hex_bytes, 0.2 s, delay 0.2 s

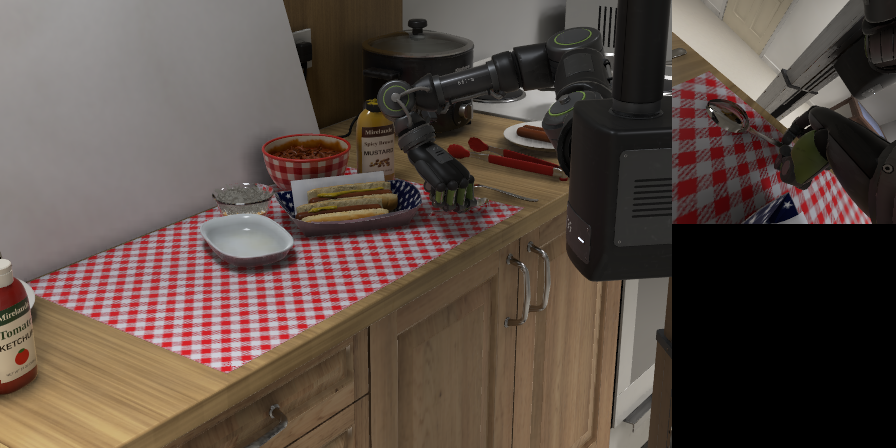R 181 683 1778, 0 100 0, 73 0 -68, 0, tips 18 39 96, 23 55 95, 6 50 63, -12 47 57, -25 45 52. Camera 712, -1 36 93, 100 2 0

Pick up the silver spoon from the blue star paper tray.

7FE7FE7F7800800800FFF80080080080080080080080080080080D7FD800800800
